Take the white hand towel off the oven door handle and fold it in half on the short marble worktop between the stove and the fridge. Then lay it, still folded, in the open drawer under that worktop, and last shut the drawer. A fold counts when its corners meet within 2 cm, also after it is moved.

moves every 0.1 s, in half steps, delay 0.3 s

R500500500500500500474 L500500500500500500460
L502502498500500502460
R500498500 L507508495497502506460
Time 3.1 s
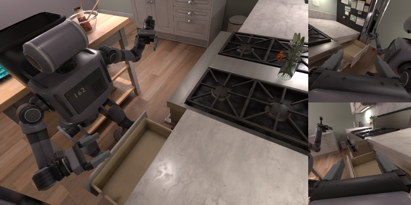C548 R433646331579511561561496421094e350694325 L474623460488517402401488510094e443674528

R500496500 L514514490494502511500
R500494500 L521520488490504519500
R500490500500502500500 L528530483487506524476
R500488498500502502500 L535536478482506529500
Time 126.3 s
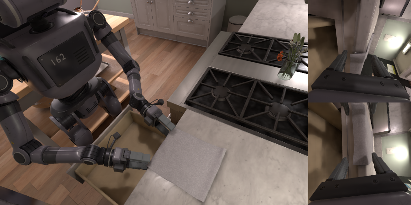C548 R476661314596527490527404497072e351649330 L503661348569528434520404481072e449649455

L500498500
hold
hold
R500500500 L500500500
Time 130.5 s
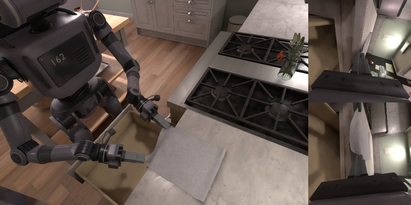C548 R472655316596528490527404497000e349649330 L499657352569528434520404481002e449650458

hold
hold
hold
R490502508 L496498501
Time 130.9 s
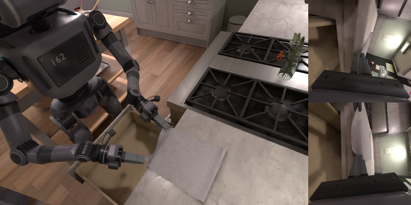C548 R472657316596528490528404497000e348649330 L499658352569528434520404481002e448651458

R479504514500500500540 L493496503
R483506513500500500540
R495504507500500500540 L497498504
R501504504500500500540
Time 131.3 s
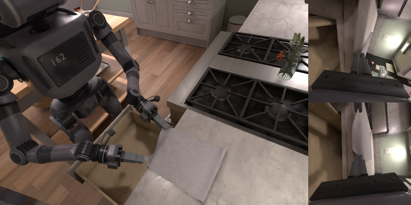C548 R470657317596528490528404497000e347650330 L498658352569528433520404481002e448651458

R502502502500500500540 L498500502
R504504501500500500540 L498500502
R506506499500500500532e508506512
R516512493e518506514
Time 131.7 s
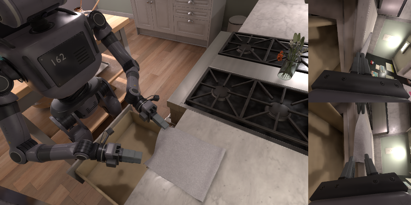C548 R469658319596528490528404497040e345651332 L498658353569528434520404481002e448651459

R525516486
R532512480 L500500500
R533506478
R533500478
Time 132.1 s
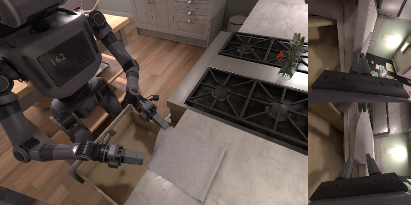C548 R471660318596528490528404497040e347652334 L497658353569528434520404481002e448651459

R530498479
R519494487
R505490497
R500488502
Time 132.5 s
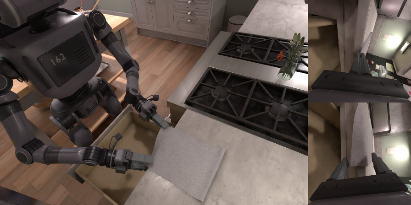C548 R478661313596528490527404497072e354649330 L497658353569528434520404481002e447651459

R498488502
R495488503
R489490504
R487490506
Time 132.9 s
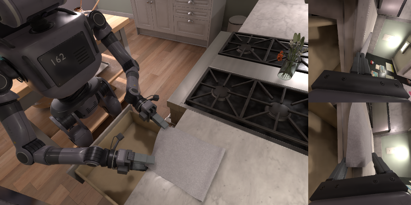C548 R480659312596528490528404497072e356648329 L497658353569528434520404481002e447651459

R486490508
R488490508
R491490506
R495492503
